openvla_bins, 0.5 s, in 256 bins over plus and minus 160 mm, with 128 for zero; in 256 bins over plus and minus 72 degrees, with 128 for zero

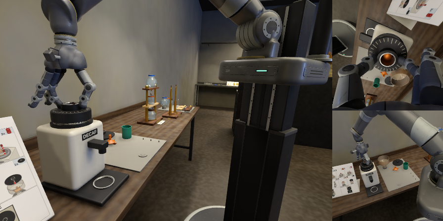R -315 -28 559, -3 98 21, -100 -3 -1, 52, tips 0 -39 175, 30 102 174, 0 36 177, -30 94 176. Base. Camera 388, 3 -98 -21

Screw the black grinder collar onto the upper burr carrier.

127 128 128 124 229 150 63 128 128 128 128 128 128 128 128 128 128 128 128 128 128 128
